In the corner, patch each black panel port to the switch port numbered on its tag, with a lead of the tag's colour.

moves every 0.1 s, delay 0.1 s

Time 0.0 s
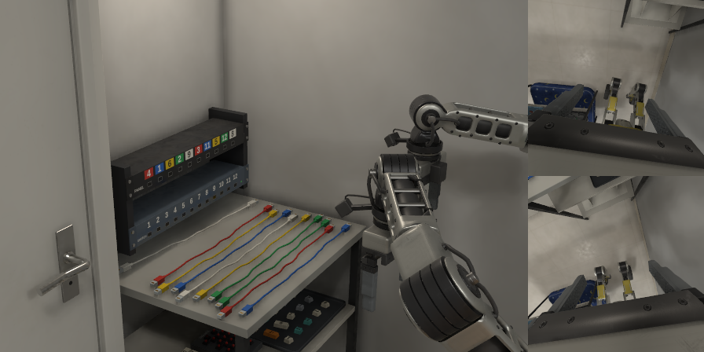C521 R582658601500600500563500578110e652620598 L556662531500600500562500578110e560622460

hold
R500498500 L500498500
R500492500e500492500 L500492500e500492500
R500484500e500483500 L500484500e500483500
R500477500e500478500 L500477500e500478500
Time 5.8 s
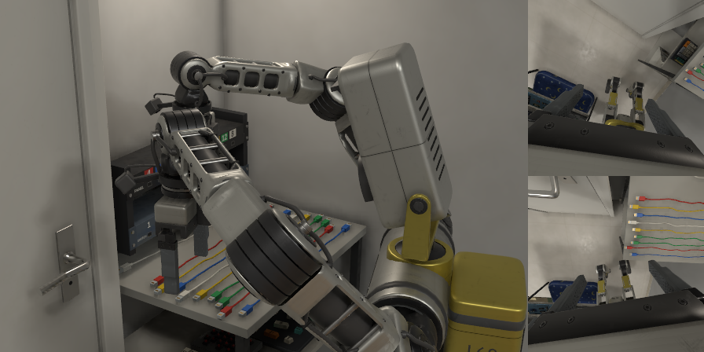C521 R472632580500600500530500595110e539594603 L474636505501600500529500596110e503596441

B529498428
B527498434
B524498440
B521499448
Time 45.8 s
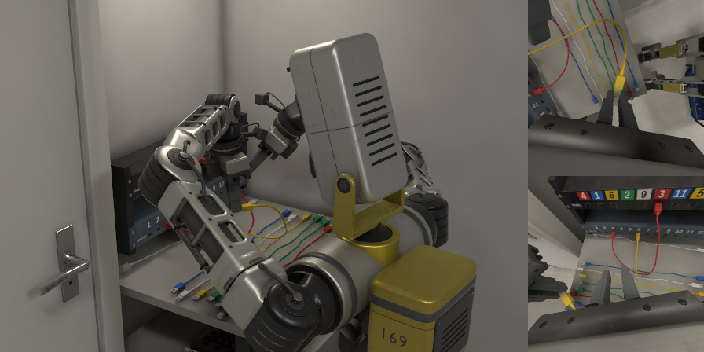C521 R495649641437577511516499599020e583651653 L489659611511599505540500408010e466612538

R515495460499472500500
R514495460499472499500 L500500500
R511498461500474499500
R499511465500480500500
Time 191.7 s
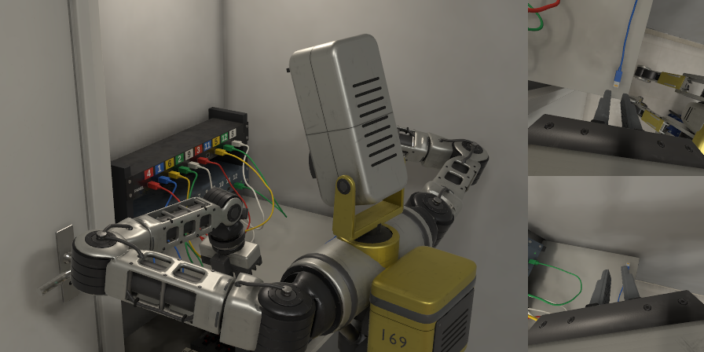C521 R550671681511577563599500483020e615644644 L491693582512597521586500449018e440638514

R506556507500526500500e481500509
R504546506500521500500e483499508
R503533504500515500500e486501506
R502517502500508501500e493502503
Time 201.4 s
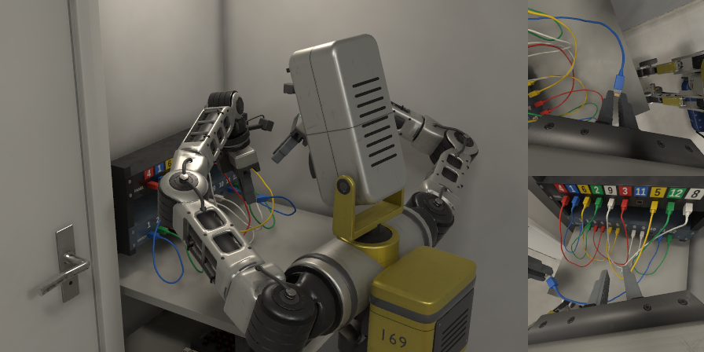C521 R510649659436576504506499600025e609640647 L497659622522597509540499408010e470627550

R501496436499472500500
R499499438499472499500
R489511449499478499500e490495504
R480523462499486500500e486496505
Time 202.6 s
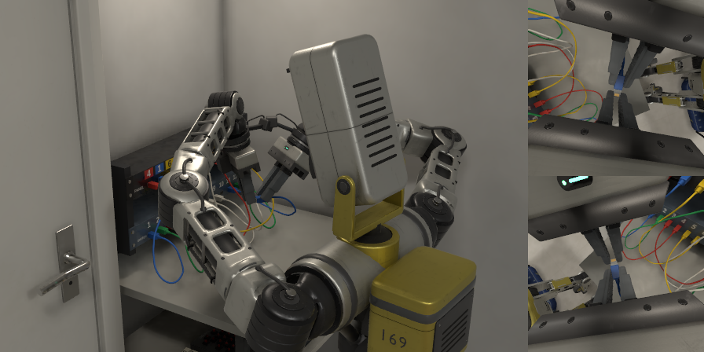C521 R503658625441577475460499592013e603638649 L497659622522597509540499408010e470627550

hold
L500500500501500500510
L500500500500500500508
L500500500500500500500
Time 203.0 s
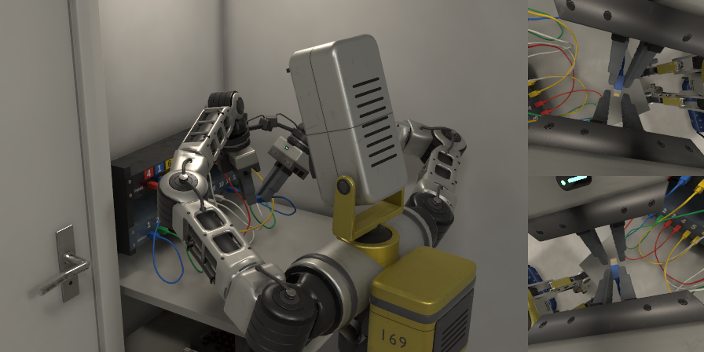C521 R503658625441577475460500592013e603638649 L497659622522597509540500408019e469627549

hold
L494500497
L484500493
R502494504500501500500 L475502483500496500500e476500481
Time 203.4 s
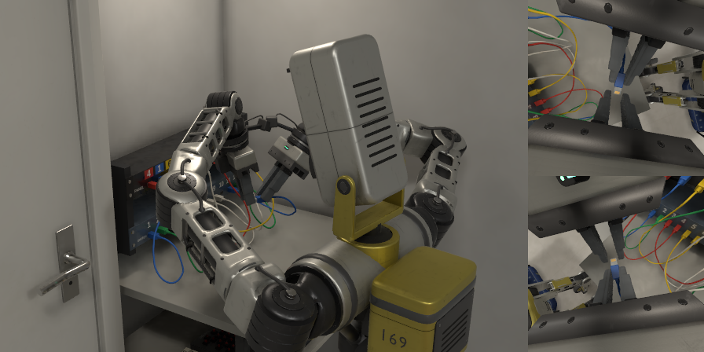C521 R503658625441577475460500592013e603638649 L495659621522597509540500408018e469627549

R506485512500504500500 L471505469500491500500e462501466
R505481524500511500500 L471508459500486500500e456504455
R499487537500520500500 L474511453500482500500e459506452
R494493546500526500500 L477512452500481500500e464507448
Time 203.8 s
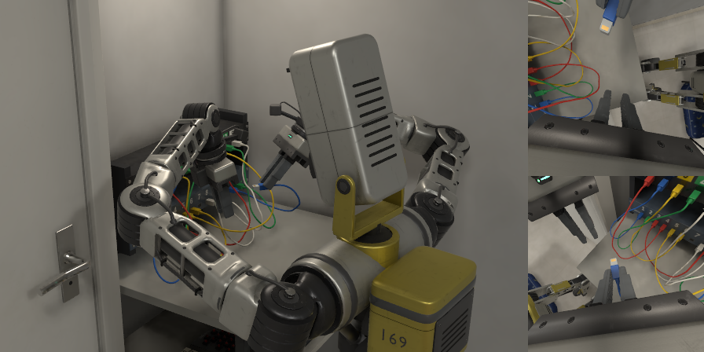C521 R504652632439577481471500596013e604638648 L483661607520597513553500415018e455628536

R493495548500529500500 L477512451499481499500e470507447
R493494548500529500500 L477512451499481499500e476506447
R492495548501529500500 L478512453499481500500
R491495548501529500500 L481510459500483500500
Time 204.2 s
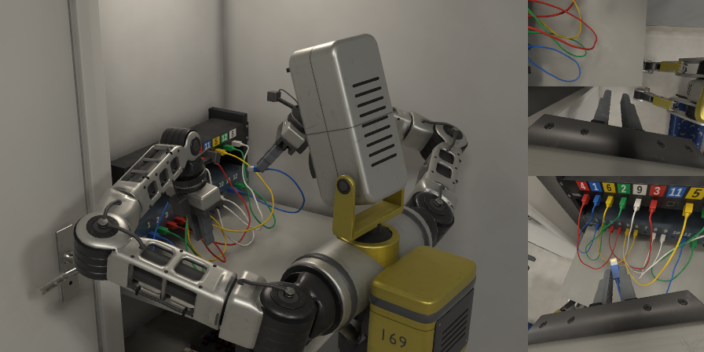C521 R501650650436577504507501600013e603636648 L475666589517597518573500431018e442631513

R488497549500529500500 L485508468500487500500
R481502548500524500500 L490505480499492500500
R472509543501516500500e468490504 L496502492
R465515535501509500500e466492503
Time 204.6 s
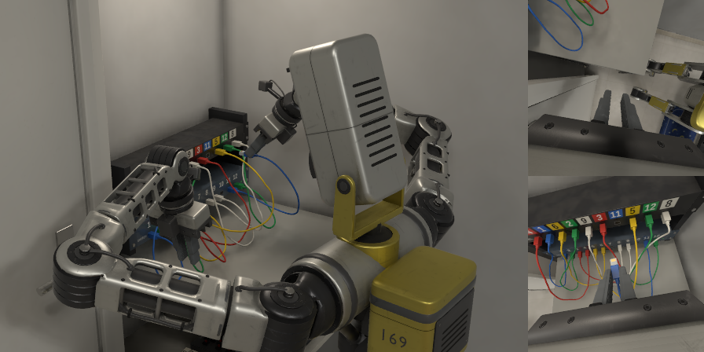C521 R496649670443577528545500589013e594632650 L469669575513597521585500447018e438633497

R462517528 L500500500
R466515521
R474510515
R484504509
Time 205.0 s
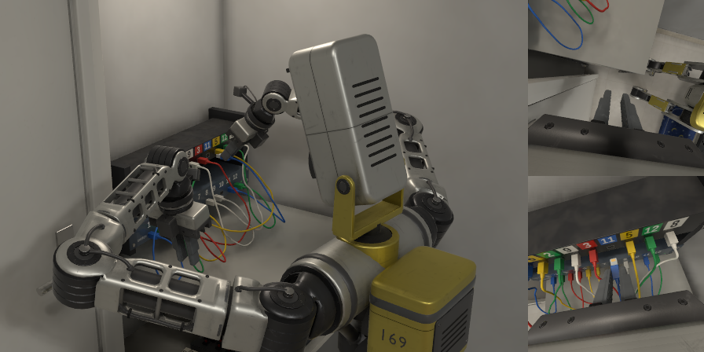C521 R480656684446577534553500585013e579631651 L468670574513597520585500447018e438633497

R493502503
R498500500
hold
R500500500
R498501501
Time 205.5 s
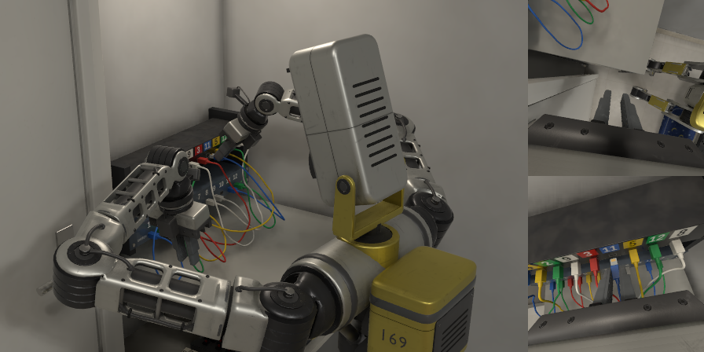C521 R477657685445577534552500585013e575631651 L468669574513597520585500447018e438633497

R496501502500500501500
R494501503501500502500
R494501504
R493500504
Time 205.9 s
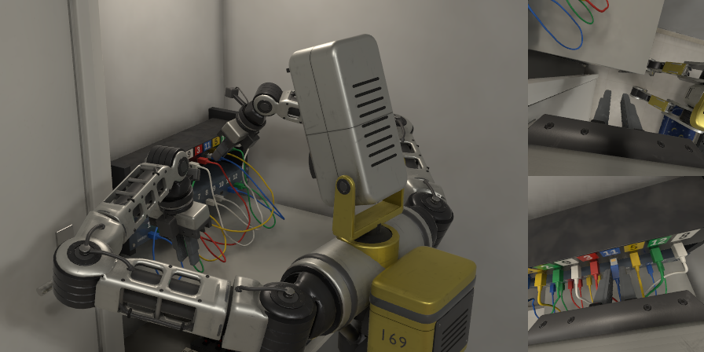C521 R475657686444575534552500585013e574631651 L468669574513597520585500447018e438633497

R493500504
R493499504
R494499503
R494500503
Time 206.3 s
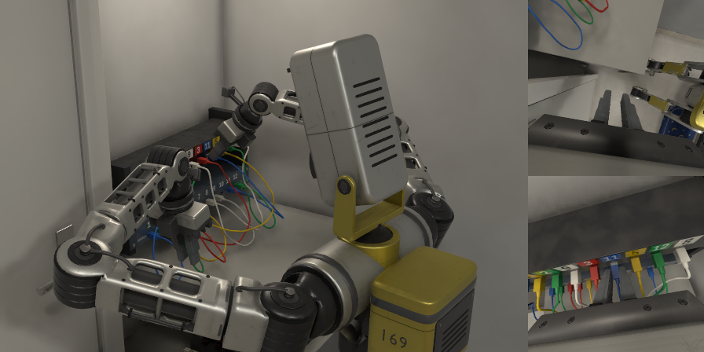C521 R473657687445576534552500585013e571631650 L469669574513597520585500447018e438633497

R494500504
R494500504
R494500504
R494500504
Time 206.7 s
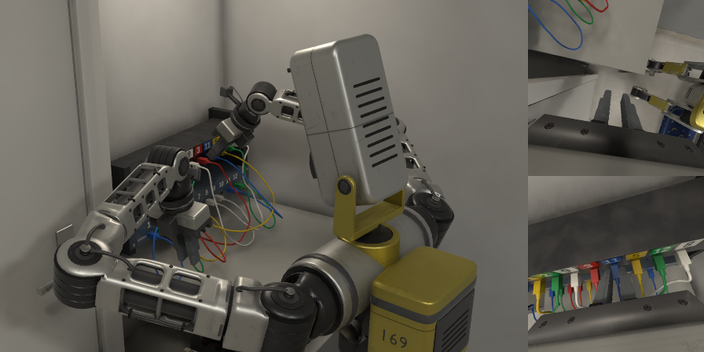C521 R472657688445576534552500585013e570631650 L469669574513597520585500447018e438633497

R493500504
R492500505
R492500505501500502500
hold
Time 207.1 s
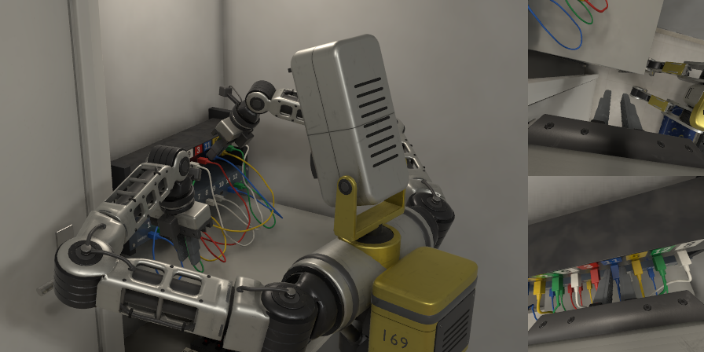C521 R472657688446577533552500585013e569631650 L469669574512597520585500447018e438633497

hold
R491500506
hold
R495500503
R499500500502500503510
R500500500501500502507
R503499499
